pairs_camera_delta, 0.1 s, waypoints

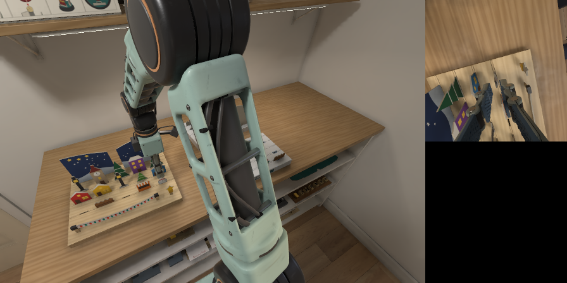R -192 102 681, 0 74 68, 44 61 -66, 18. Base. Head -27 43. Camera 636, 0 -73 -68

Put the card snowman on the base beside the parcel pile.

position x=-2 y=+2 z=+2 rotation rx=+0.0 ry=-0.3 rz=+0.2 | base forward=+0 left=+0 turn_left=+0.0 | head pan=+0.2 tilt=+0.0
